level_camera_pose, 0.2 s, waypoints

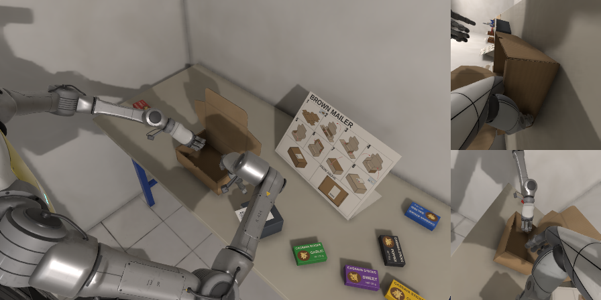R 14 866 666, 11 98 13, -49 -6 87, 104, tips 9 -10 133, 25 112 135, 7 113 135, -11 113 131. L -143 1011 984, 45 73 51, -71 -5 70, 6, tips 19 -50 133, 26 -74 135, 7 -71 134, -11 -71 130. Base. Camera 1890, -1 73 68, 100 1 0
R504717417511598513451494587104t500500500i500500500m500500500r500500500 L464753496545573551429495570006t500500500i500500500m500500500r500500500 B500500500

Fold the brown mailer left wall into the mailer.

L465753496545566560425491566001t496496499i499501500m500503500r500499500
